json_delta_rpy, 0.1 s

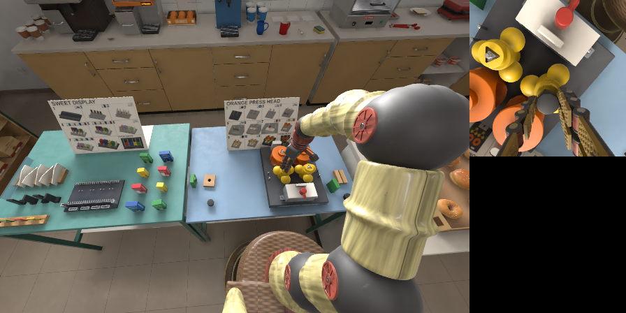R 492 -36 171, 1 0 -100, -73 68 -1, 34. Base. Camera 47 196 929, 53 3 -85, 6 -100 0

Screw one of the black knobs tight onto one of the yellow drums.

{"arm": {"rotation": {"roll": 0.0, "pitch": -0.1, "yaw": -11.6}, "grip": 0.19}}
